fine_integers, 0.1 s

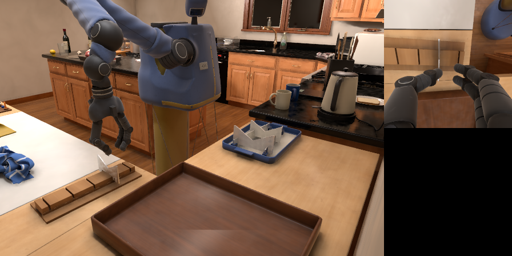R 344 -897 131, 1 9 -100, 13 99 9, 24, tips 0 -24 176, 15 23 178, -15 23 178. Base. Camera 1023 -1420 537, -53 76 -38, 82 57 1
34378,-89735,13058,1990,31241,1391,2403,0,-2395,17616,1517,2253,17790,-1517,2263,17806,0,0,0

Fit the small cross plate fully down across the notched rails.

33443,-91549,11854,1992,31268,1233,2411,0,-2401,17614,1517,2260,17786,-1517,2270,17801,-2,-3,0
